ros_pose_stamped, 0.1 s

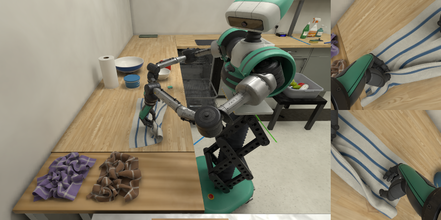R 486 -118 947, -48 -3 -88, 88 6 -48, 33, tips 15 23 124, 21 71 125, 4 71 125, -12 71 121, -28 73 109. L 489 92 942, -42 -3 -91, -90 -5 42, 0, tips 17 -39 123, 21 -55 125, 4 -49 125, -13 -49 122, -28 -51 109. Base. Camera 397 856 1557, 2 -82 -57, -100 -2 -1
right_pose: {position: {x: 0.4858, y: -0.1177, z: 0.9468}, orientation: {x: -0.663, y: -0.707, z: 0.180, w: 0.170}}
right_gripper: {position: 0.0330}
right_thumb: {thumb_x: 0.0153, thumb_y: 0.0226, thumb_z: 0.1244}
right_index: {index_x: 0.0212, index_y: 0.0706, index_z: 0.1254}
right_middle: {middle_x: 0.0038, middle_y: 0.0706, middle_z: 0.1253}
right_ring: {ring_x: -0.0123, ring_y: 0.0710, ring_z: 0.1215}
right_little: {little_x: -0.0281, little_y: 0.0726, little_z: 0.1094}
left_pose: {position: {x: 0.4885, y: 0.0916, z: 0.9424}, orientation: {x: 0.711, y: -0.669, z: -0.145, w: 0.161}}
left_gripper: {position: 0.0000}
left_thumb: {thumb_x: 0.0168, thumb_y: -0.0392, thumb_z: 0.1227}
left_index: {index_x: 0.0209, index_y: -0.0545, index_z: 0.1252}
left_middle: {middle_x: 0.0039, middle_y: -0.0485, middle_z: 0.1252}
left_ring: {ring_x: -0.0125, ring_y: -0.0494, ring_z: 0.1215}
left_little: {little_x: -0.0283, little_y: -0.0514, little_z: 0.1095}
base: {forward: 0.0000, left: 0.0000, turn_left: 0.000}

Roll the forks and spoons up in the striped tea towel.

right_gripper: {position: 0.0290}
right_thumb: {thumb_x: 0.0152, thumb_y: 0.0242, thumb_z: 0.1244}
right_index: {index_x: 0.0212, index_y: 0.0696, index_z: 0.1254}
right_middle: {middle_x: 0.0038, middle_y: 0.0692, middle_z: 0.1252}
right_ring: {ring_x: -0.0123, ring_y: 0.0696, ring_z: 0.1215}
right_little: {little_x: -0.0280, little_y: 0.0712, little_z: 0.1094}
left_pose: {position: {x: 0.4886, y: 0.0917, z: 0.9425}, orientation: {x: 0.711, y: -0.668, z: -0.145, w: 0.161}}
left_gripper: {position: 0.0227}
left_thumb: {thumb_x: 0.0148, thumb_y: -0.0262, thumb_z: 0.1237}
left_index: {index_x: 0.0209, index_y: -0.0675, index_z: 0.1252}
left_middle: {middle_x: 0.0039, middle_y: -0.0635, middle_z: 0.1252}
left_ring: {ring_x: -0.0125, ring_y: -0.0645, ring_z: 0.1215}
left_little: {little_x: -0.0283, little_y: -0.0684, little_z: 0.1095}
